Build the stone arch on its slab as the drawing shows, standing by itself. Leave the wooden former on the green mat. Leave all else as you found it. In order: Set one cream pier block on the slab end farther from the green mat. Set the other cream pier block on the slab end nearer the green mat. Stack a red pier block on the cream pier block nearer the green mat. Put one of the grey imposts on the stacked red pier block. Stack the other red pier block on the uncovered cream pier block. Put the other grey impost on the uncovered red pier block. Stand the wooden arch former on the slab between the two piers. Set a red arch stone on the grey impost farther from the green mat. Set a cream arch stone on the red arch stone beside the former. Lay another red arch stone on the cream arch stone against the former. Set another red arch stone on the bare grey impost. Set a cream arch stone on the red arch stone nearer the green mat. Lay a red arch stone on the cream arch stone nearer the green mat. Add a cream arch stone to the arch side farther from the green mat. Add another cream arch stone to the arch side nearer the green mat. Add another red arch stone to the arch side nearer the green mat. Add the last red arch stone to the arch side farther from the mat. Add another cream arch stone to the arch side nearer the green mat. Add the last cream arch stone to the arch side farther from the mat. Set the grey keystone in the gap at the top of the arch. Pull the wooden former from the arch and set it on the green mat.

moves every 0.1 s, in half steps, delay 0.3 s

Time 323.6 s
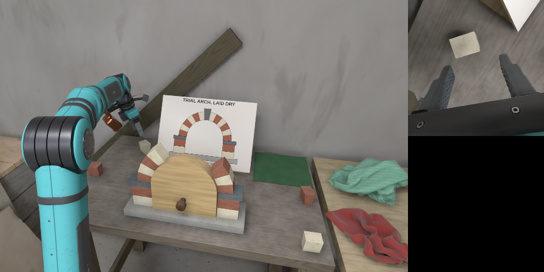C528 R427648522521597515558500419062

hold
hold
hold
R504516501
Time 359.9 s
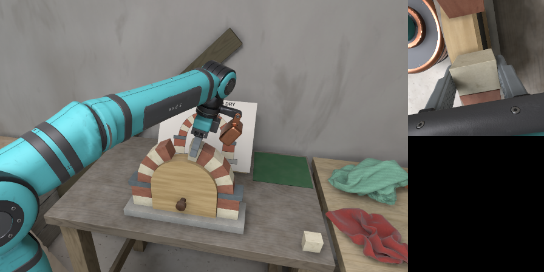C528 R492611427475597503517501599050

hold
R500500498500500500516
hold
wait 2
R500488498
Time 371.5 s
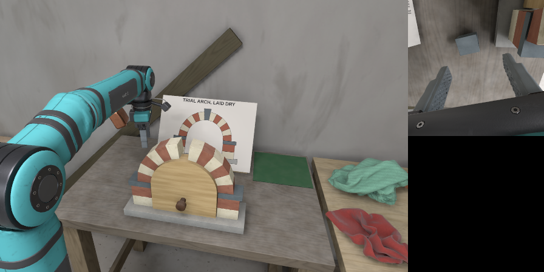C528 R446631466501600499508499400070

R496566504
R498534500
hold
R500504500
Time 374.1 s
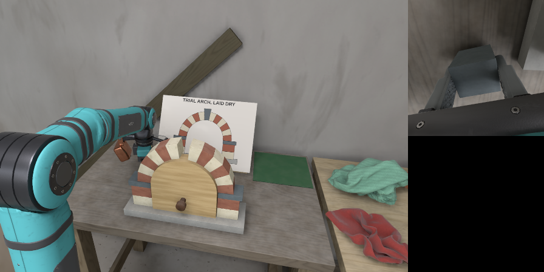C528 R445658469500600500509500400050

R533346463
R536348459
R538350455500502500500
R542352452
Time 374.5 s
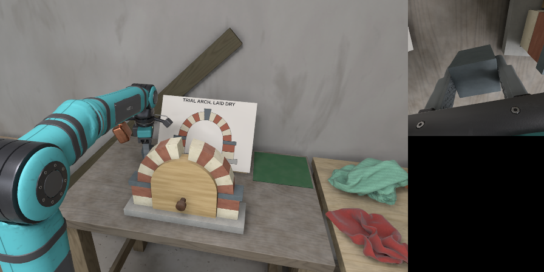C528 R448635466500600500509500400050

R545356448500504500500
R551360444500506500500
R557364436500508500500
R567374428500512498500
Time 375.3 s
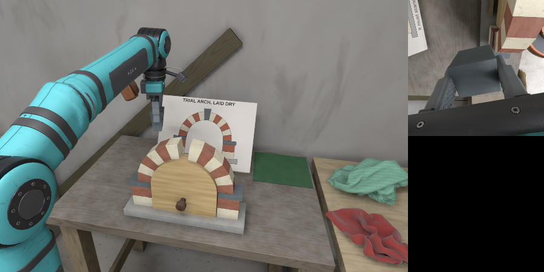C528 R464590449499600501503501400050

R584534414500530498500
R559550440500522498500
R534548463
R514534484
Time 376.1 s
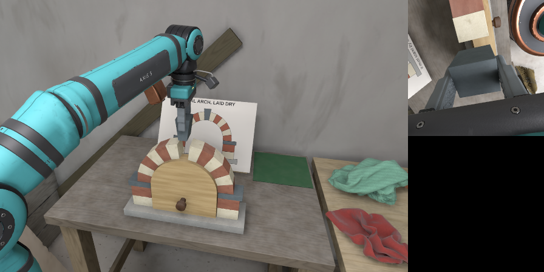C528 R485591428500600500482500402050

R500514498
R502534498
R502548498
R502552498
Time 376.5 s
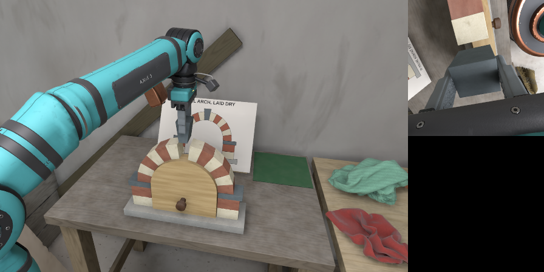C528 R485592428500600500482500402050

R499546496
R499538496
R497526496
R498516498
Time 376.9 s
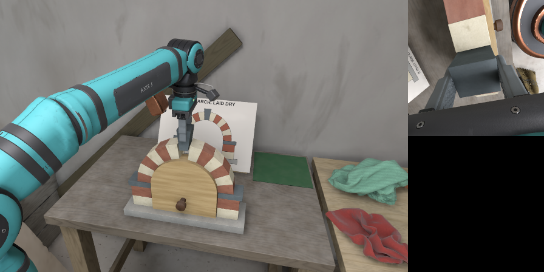C528 R485601428500600500482500402050

R500510498
R500506498
R500502498
R500500498498502500500
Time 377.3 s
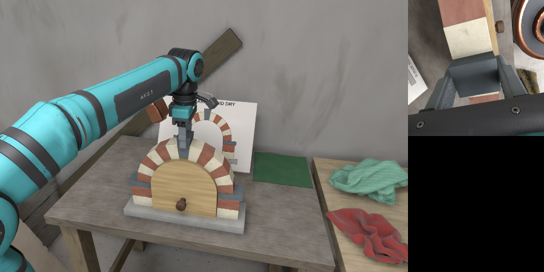C528 R485605428500600500482500402050

hold
hold
R500498498500500500500
hold
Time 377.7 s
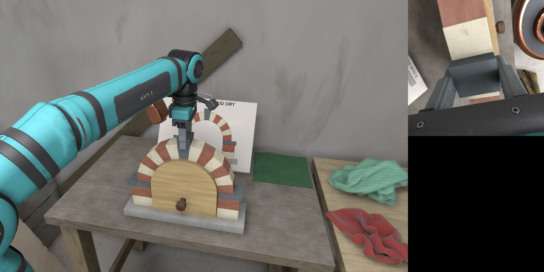C528 R485605428500600500481500402050

R500500498500500500516
hold
hold
hold
hold
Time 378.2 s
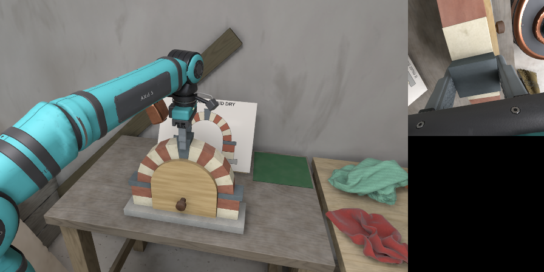C528 R485605428500600500481500402066

hold
R500486498
R500472498
R500448498
R498434498
R497434496
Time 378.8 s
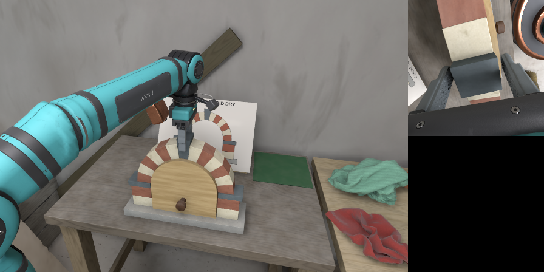C528 R485605428500600499481499402066

R497448496
hold
R500484498
hold
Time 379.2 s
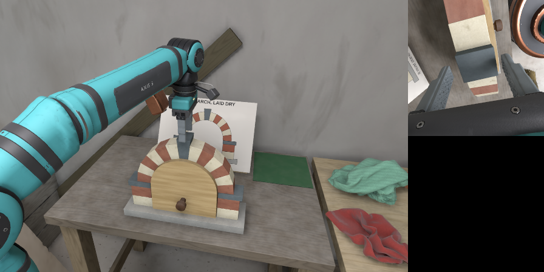C528 R485596428500600500481500402066

hold
hold
hold
B497496500
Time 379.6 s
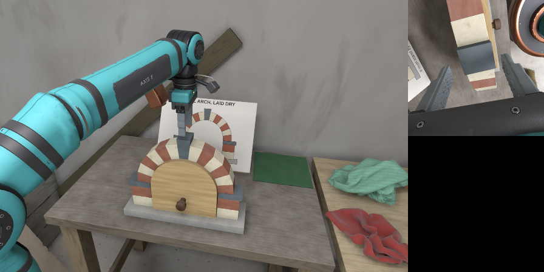C528 R485593428500600500481499402066

B492489500
B486481500
B480473500
B475466500
B470460500
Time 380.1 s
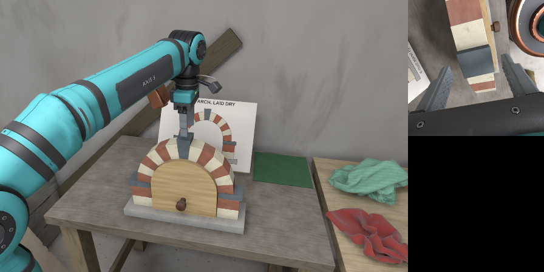C528 R489593426500600499481499402066

B466454500
B463449501
B460445501
B458442500
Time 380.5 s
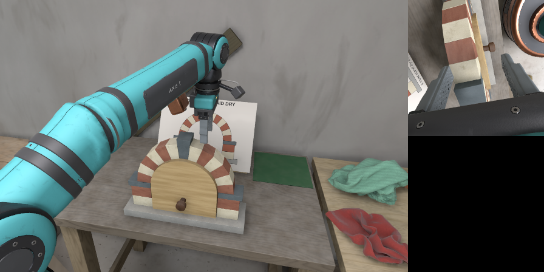C528 R506593415500600499481499402066

B456440500
B456440500
B456441500
B458443500
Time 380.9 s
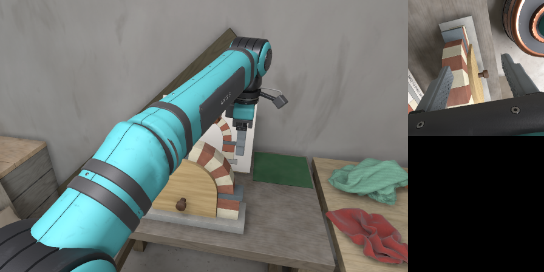C528 R530593400500600499481499402066

B460446500
B463450500
B467455500
B472461500
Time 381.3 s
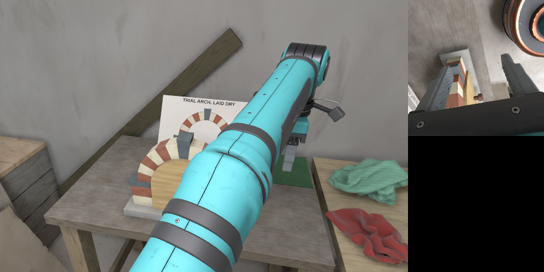C528 R555593384500600500481500402066

B477468500
B482475500
B487483500
B493491500
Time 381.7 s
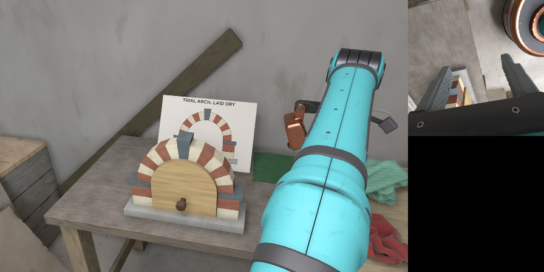C528 R572593373500600500481500402066

hold
hold
hold
hold
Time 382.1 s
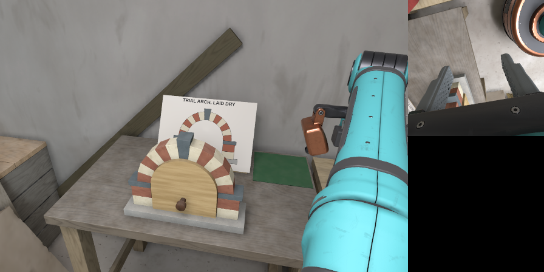C528 R577593370500600500481500402066

R486504501500496498488
R469514508499490496500
R438530516500478490500
R413544523499466484500
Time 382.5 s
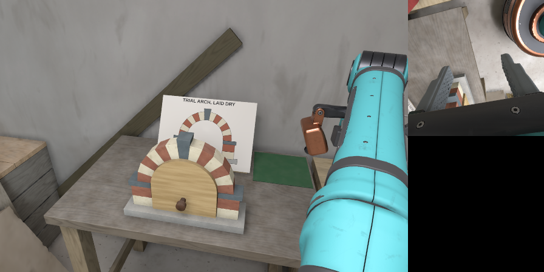C528 R577593370500600499481499402057

R391554528501454480500
R378560532502448478500
R375560534503444478500
R372558532505444476500
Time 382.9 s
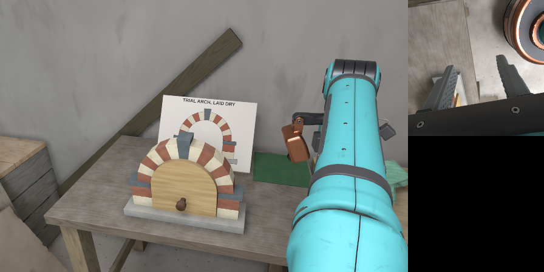C528 R565599374508600499497500400054

R371558533507444477500
R369556531508446479500
R367556531510446480500
R367556532511446481500
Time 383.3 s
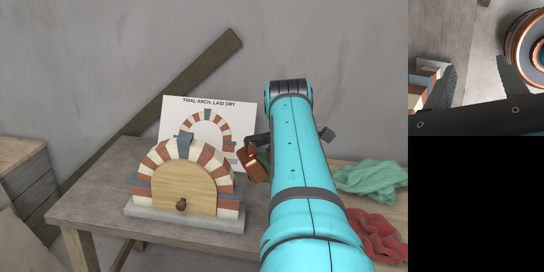C528 R545609379521598505527499404054

R367556532513446482500
R367556532514446483500
R368560536518446483500
R370564540519444484500
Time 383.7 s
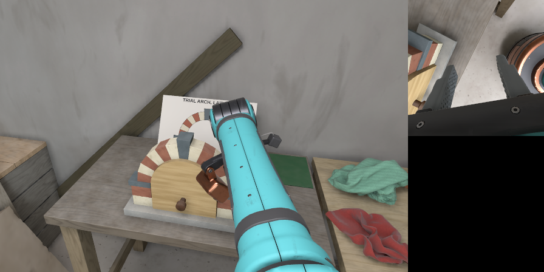C528 R524619385529594518554499416054

R374568547522440484500
R379574554524438485500
R388580563527436485500
R397586570528436488500
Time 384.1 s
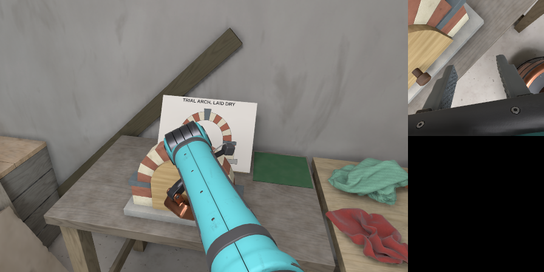C528 R503629391530589535577499436054

R417588572525440492500
R436586572522450494500
R461568557516464496500
R481548543510478499500
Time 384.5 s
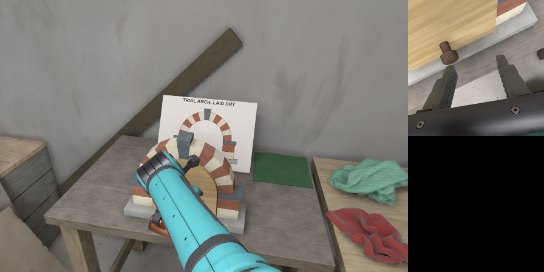C528 R487642402521580556594499465054

R495526524
hold
hold
R500500500
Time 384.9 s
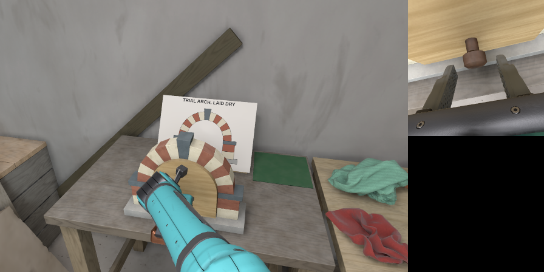C528 R482652410513576564598500481054

hold
hold
R503508507500500500492
R505520517
R507530525
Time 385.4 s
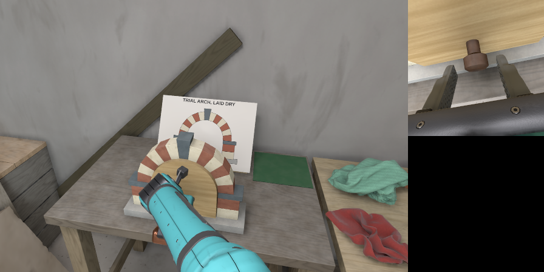C528 R482652410512575564598500481054

R507532527500502500494
R506528523
R506522519500500500495
R503516514
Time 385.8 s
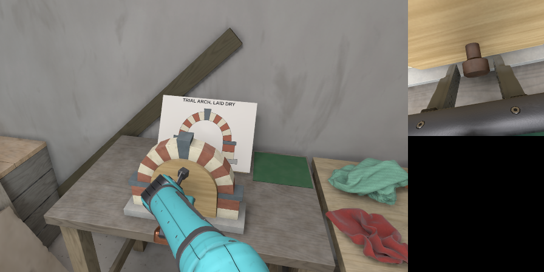C528 R482657414512576564598500481040

R502508508
hold
hold
hold
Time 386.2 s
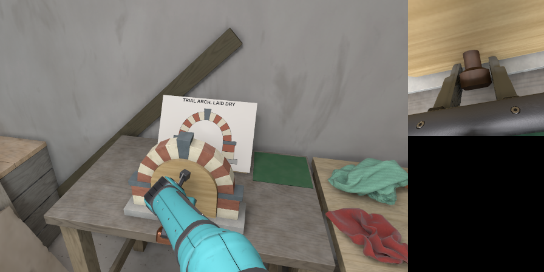C528 R483660417512576564598500481035

R502498498500500500497
hold
R500498498500500500468
hold
hold
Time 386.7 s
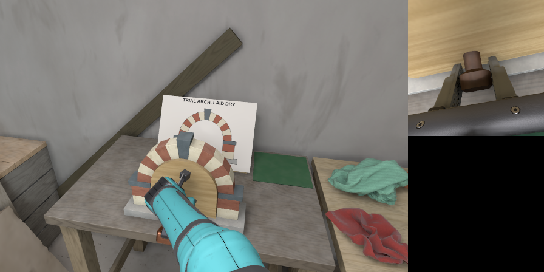C528 R483660417512576564598500481032

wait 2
R499496496
R498496492
R497496486
R496496480
R495496476
R497496474
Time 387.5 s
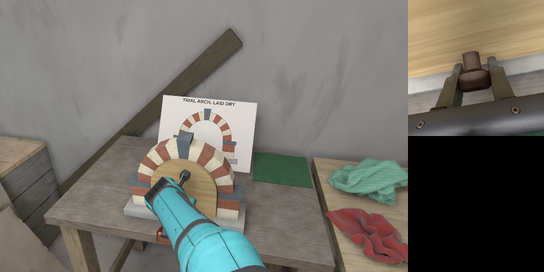C528 R483660417513576564598500481032

R497496474
R497494472498500500500
R497494474496500501500
R495492474494500501500
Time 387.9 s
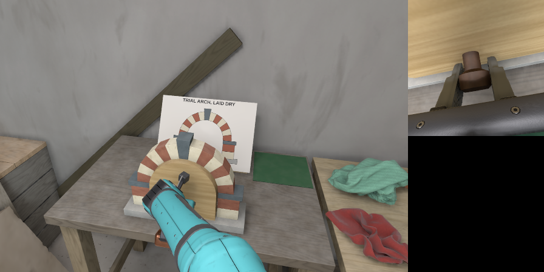C528 R482660413513576564598500481031

R495492474492500502500
R495490474490500502500
R495490476488500502500
R498490478488500502500
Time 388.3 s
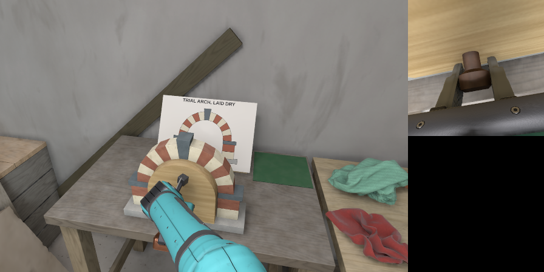C528 R481660410512578562598500481031

R498490478488500502500
R498490478490500502500
R498490480492500502500
R499490484
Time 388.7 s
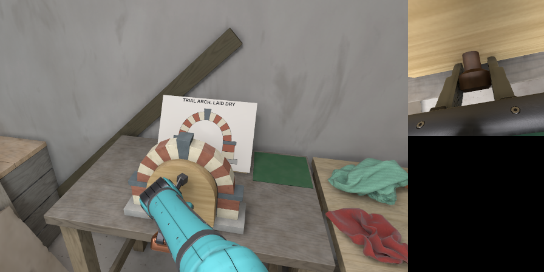C528 R481659406511582556598500481031

hold
hold
hold
hold
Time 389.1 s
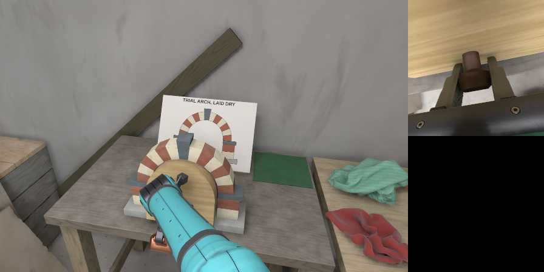C528 R480658404511584553598500481032

R499496494
R498496492
R498498490504500499500
R498500490508500498500
R500504490518500496500
R500508488524500495500
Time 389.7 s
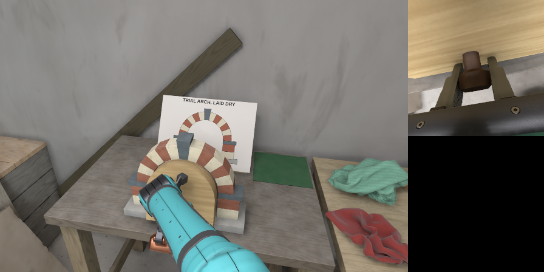C528 R480658403511584553598500481032

R500512488533500493500
R499514486537500493500
R499518486544500493500
R499520486544500493500
